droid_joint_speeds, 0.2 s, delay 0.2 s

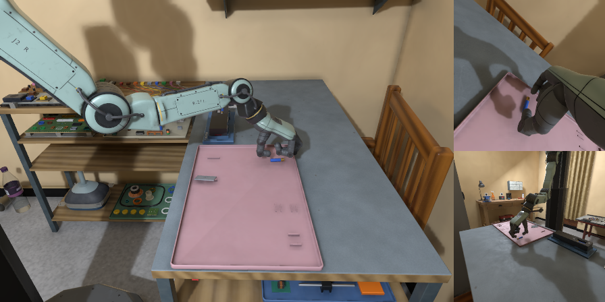R joints -14 28 64 -19 -59 33, 756 123 820, 1 0 -100, 97 -24 1, 27, tips 22 25 128, 22 88 130, 8 53 90, -13 49 80. Torso joints 702. Camera 433 -659 1359, 17 84 -52, 98 -22 -3

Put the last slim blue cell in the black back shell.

[0.00, 0.01, -0.05, -0.01, 0.05, 0.02, 0.77, 0.000, 0.000, 0.000, 0.000, 0.000, 0.000, 0.000, 0.000, 0.000, 0.000, 0.000, 0.000, 0.000]
